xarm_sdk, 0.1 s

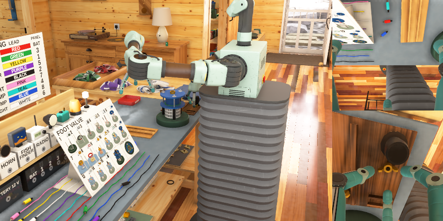R 388 -449 818, 0 0 -100, -94 33 0, 51, tips 0 -34 146, 29 17 147, -29 17 147. L 512 135 1083, 0 0 -100, 48 -88 0, 142, tips 0 88 144, 76 -44 143, -76 -44 143. Base. Camera -229 1597 1601, 35 -86 -36, -93 -37 -1
right.set_servo_cartesian([388.0, -449.5, 818.2, 179.9, 0.0, -109.5])
right.set_gripper_position(305)
right.move_thumb(0.0, -33.7, 146.5)
right.move_index(29.0, 16.8, 146.5)
right.move_middle(-28.9, 16.6, 146.8)
left.set_servo_cartesian([512.4, 135.4, 1083.4, -179.7, 0.0, 28.9])
left.set_gripper_position(850)
left.move_thumb(0.0, 88.1, 143.6)
left.move_index(76.1, -44.0, 143.4)
left.move_middle(-76.1, -44.1, 143.3)
base.move(0.0, 0.0, 0.0)

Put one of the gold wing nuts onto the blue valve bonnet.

right.set_servo_cartesian([387.8, -449.5, 811.6, 179.9, 0.0, -109.7])
right.set_gripper_position(307)
right.move_thumb(0.0, -33.8, 146.5)
right.move_index(29.0, 17.2, 146.1)
right.move_middle(-29.2, 16.7, 146.5)
left.set_servo_cartesian([512.4, 135.4, 1083.3, -179.7, 0.1, 28.9])
left.move_index(76.0, -43.6, 143.4)
left.move_middle(-76.0, -44.1, 143.4)
base.move(0.0, 0.1, 0.0)
